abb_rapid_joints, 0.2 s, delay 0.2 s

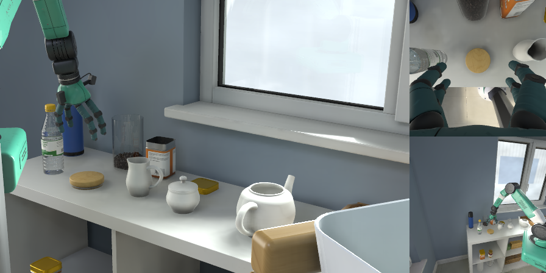R joints 21 41 110 -19 17 130, 534 -209 172, 18 -17 -97, -69 -72 0, 114, tips 18 -65 146, 18 65 147, -18 65 147, -18 -65 147. Torso joints 899. Camera -1106 -274 607, 95 -17 -27, -17 -99 2
MoveAbsJ [21.1,40.6,110.2,-19.0,16.9,130.4], vmax, fine, tool0;
g_MoveTo 114.1;
Set_thumb [18.4,-65.1,146.3];
Set_index [18.4,65.0,146.8];
Set_middle [-18.4,65.0,146.8];
Set_ring [-18.4,-65.0,146.8];
Set_torso [899.4];

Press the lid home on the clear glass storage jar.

MoveAbsJ [21.1,40.1,110.3,-18.6,17.3,130.0], vmax, fine, tool0;
g_MoveTo 114.2;
Set_thumb [18.4,-65.2,146.3];
Set_index [18.4,65.3,146.1];
Set_middle [-18.4,65.3,146.1];
Set_ring [-18.4,-65.3,146.1];
Set_torso [856.9];
